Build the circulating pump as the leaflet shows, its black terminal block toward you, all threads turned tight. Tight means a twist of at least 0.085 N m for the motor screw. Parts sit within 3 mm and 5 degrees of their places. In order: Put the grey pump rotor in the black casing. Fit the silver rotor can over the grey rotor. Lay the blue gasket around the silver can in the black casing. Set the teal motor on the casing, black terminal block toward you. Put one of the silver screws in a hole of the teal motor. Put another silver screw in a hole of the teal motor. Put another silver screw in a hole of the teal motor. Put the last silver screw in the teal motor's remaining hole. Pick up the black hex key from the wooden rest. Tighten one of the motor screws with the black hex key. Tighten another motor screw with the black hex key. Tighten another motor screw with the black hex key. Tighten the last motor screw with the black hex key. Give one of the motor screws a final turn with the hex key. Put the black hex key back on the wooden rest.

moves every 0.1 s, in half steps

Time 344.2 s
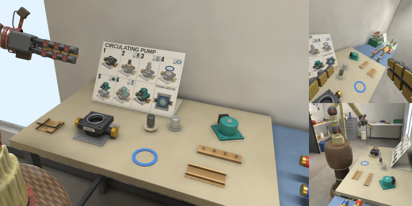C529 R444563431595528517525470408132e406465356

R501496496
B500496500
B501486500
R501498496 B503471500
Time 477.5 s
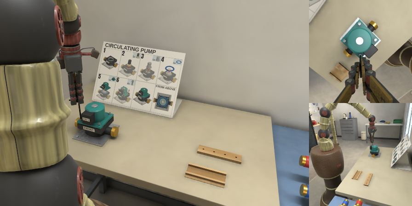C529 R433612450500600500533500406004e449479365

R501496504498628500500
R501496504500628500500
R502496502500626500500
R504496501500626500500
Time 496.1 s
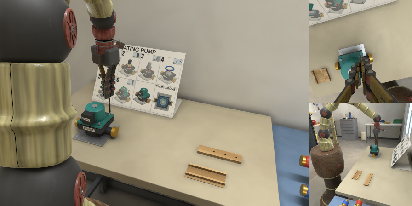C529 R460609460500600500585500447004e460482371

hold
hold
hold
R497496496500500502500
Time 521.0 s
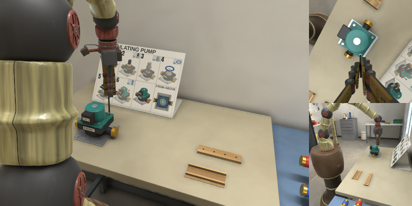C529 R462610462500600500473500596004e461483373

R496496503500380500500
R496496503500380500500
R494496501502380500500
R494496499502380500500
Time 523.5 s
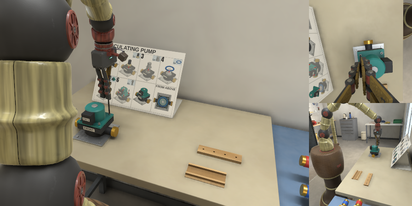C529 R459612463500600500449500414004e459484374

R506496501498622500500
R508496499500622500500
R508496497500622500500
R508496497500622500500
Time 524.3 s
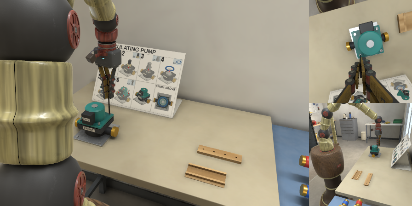C529 R461612464500600500421500561004e461485374

R505496489500622500500
R503496490500622500500
R503496490498622500500
R501496490498622502500
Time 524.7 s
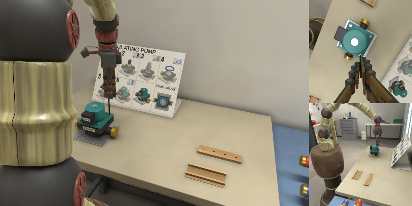C529 R462612462500600500483500599004e461484373

R499496490498614502500
R499496492500576500500
hold
R501496496500508500500
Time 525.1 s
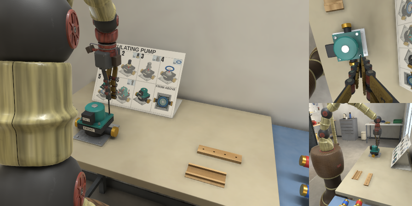C529 R462612461500600500545500589004e461484373

hold
hold
R502496498500490500500
R502496498500478500500
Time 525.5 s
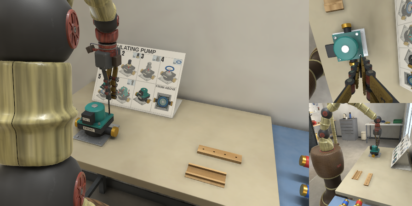C529 R462612461500600500544500590004e461484373

R502492498500482500500
R499486496500490500500
R500478498500482500500
R500470498500462500500
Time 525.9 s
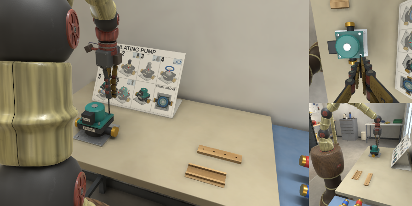C529 R462611461500600500532500595004e461483372

R500460502500430500500
R501454504502402500500
R499452504502388500500
R494454503500386498500
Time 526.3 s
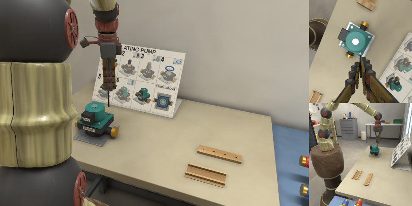C529 R462603462500600500473500596004e461481370

R485454506500384498500
R473460510500384500500
R465468513500384500500
R459476514500384500500
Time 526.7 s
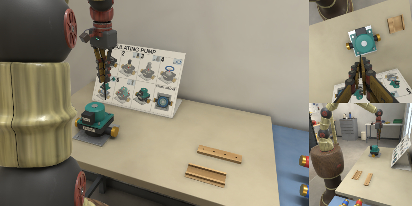C529 R457595465500600500412500547004e459480369

R456484514502384500500
R451492511502384500500
R453500510502384500500
R455504508502384500500
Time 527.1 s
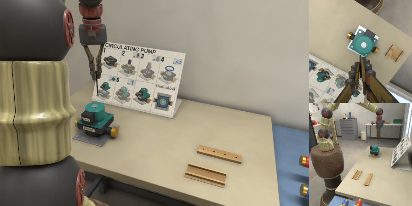C529 R448594468501600500405501469004e455481371

R460516505500384500500
R466524503500384500500
R478532499500384500500
R487536496502384502500
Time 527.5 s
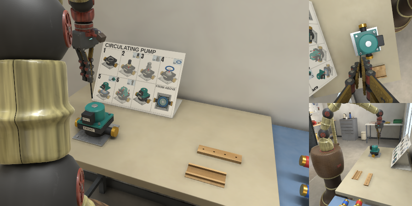C529 R441599470501600500457500410004e452484374

R495540491502384502500
R501540490502388500500
R503532490502406500500
R501524494500430500500
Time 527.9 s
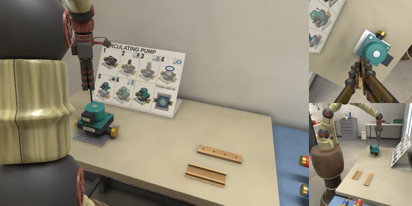C529 R440607468500600500531500405004e452486376

R501510494500462500500
hold
R499494496502498500500
hold
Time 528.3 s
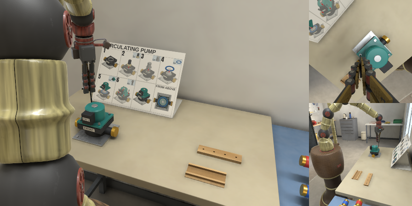C529 R440609468500600500546500411004e452487377

hold
R502500498
R500502498
R499504496
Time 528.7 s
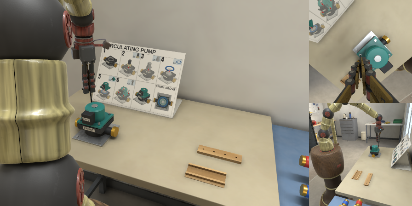C529 R440610468500600500546500411004e452487377

R499502496
R501502496
R501502496
Re497500521
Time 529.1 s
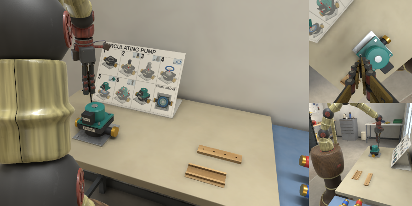C529 R440611468500600500546500411004e451487377

hold
R500496498
hold
hold
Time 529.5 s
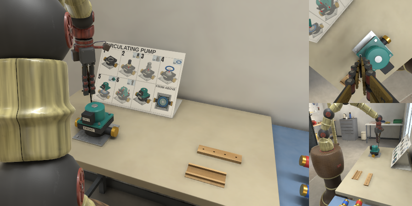C529 R440611468500600500546500411004e451487378

R500496500500548500500
R498496502500598500500
R499496504500624500500
R501496504500626502500
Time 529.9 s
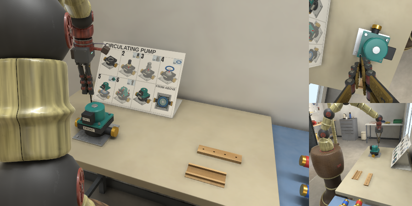C529 R440611469501600500495500400004e451487378

R505496503500626502500
R506496503500626502500
R506496501500626502500
R506496501500626500500
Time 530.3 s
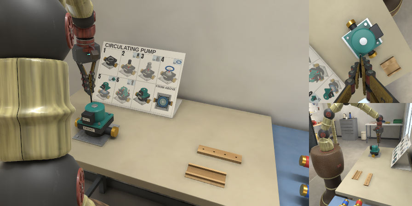C529 R440611470500600500420500440004e452488379

R508496499498628500500
R508496497498628500500
R509496495498628500500
R507496493500626500500
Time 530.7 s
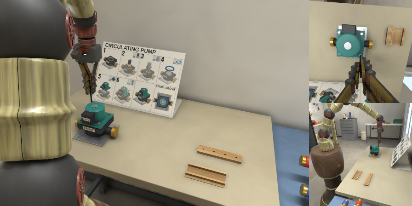C529 R442611471500600500406500535004e452488379

R507496491500626500500
R507496491498626500500
R505496491498628502500
R505496489498628502500
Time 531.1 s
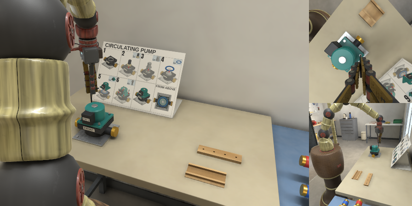C529 R443611470500600500457500590004e453488379

R502496488498626500500
R500496488498626500500
R498496488498626500500
R497496490500628500500
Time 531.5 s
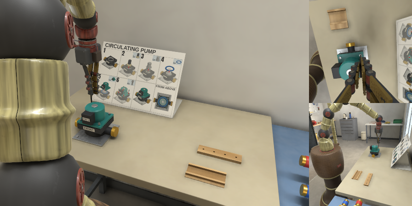C529 R443612468500600500552500585004e453487378

R495496491498628502500
R495496493498618502500
R497496494498578500500
Re498500514
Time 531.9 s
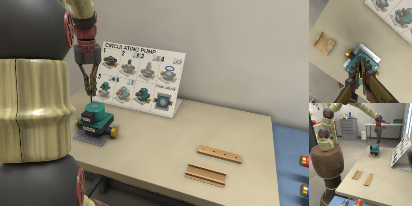C529 R442612467500600500594500534004e452487377

R499496496500506500500
hold
hold
R501488496500492500500
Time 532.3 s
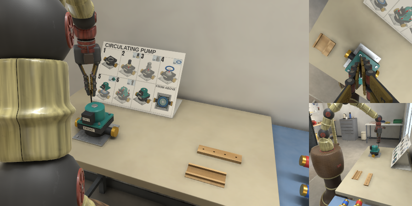C529 R442612467500600500594500534004e452486377

R502482498500478500500
R504482497500440500500
R506492501500402500500
R506496503500380500500
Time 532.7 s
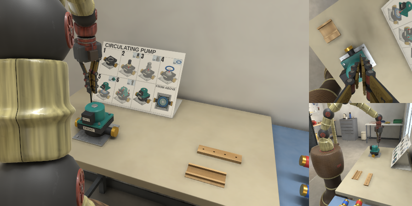C529 R443609468500600500567500574004e453486377

R505498503500376500500
R503496504502376500500
R501496504502376500500
R501494504502376500500
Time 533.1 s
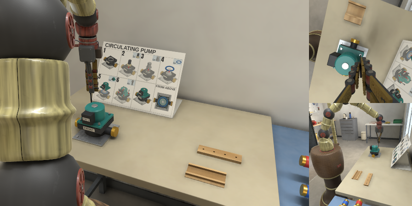C529 R443610469500600500498500600004e453486378

R499496504502374498500
R499496504502374500500
R494496503502374500500
R494496501500376500500
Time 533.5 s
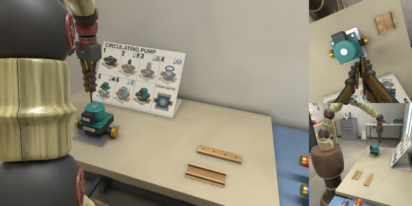C529 R442610471500600500416500554004e453487379

R494496499502376498500
R494496497502374498500
R494496497502374500500
R493496495500374500500
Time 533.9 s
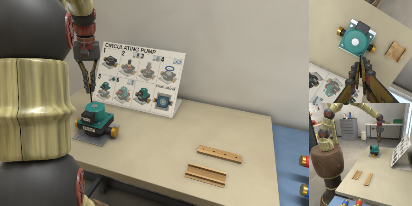C529 R441610471500600500404500471004e452487379

R493496495500374500500
R493496493502374500500
R495496491502376500500
R498494488502376498500
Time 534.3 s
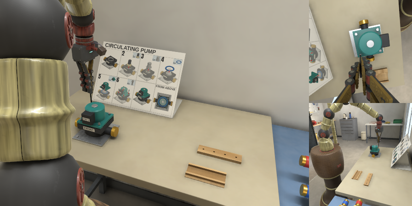C529 R440610470500600500451500413004e451487378

R500494488502374498500
R501496490500374500500
R501498490500374500500
R503500492500374500500
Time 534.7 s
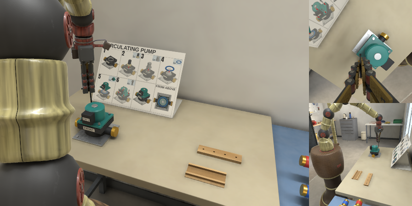C529 R440610468500600500546500411004e451487377

R505500491502382500500
R505500491502424500500
R503500494502468500500
R501502496
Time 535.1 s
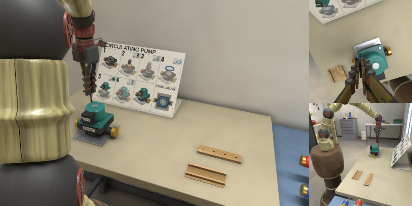C529 R441610467500600500580500440004e452486377

R500504498
R500504498
hold
R500496498500500500500
hold
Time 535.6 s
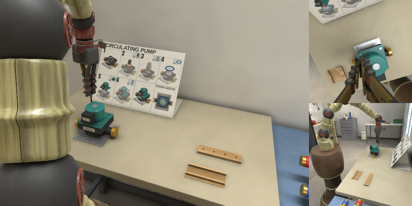C529 R441612467500600500580500440004e452487377

hold
R498496498500548500500
R496496501500598502500
R496496503500626502500
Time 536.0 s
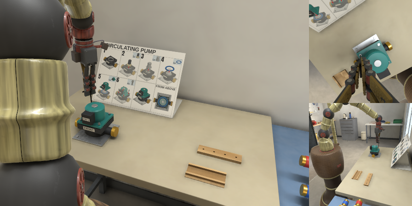C529 R440612468500600500566500425004e451487377

R499496504500626502500
R501496504498626502500
R501496504498626502500
R503496504500628500500
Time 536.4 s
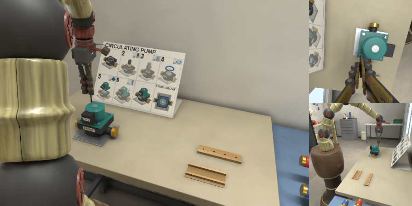C529 R440612469500600500474500404004e451488379

R505496503500628500500
R506496501500626500500
R508496501500626502500
R508496499500626500500
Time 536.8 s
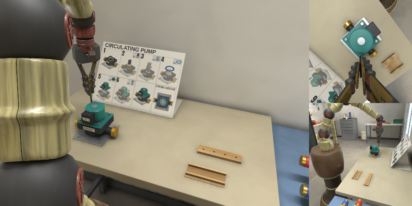C529 R441612471500600500409500459004e452488379

R510496497498628500500
R507496495498628500500
R509496493498628500500
R507496491500626500500
